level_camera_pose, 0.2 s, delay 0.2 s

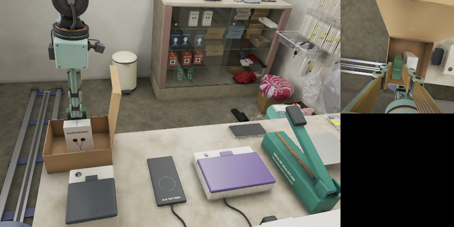R -257 516 676, -7 100 -2, 24 0 -97, 33. Camera 679, 5 61 79, 100 -9 0
R436629419493600498524500403033

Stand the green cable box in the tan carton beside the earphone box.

R435621419493600498524500403064
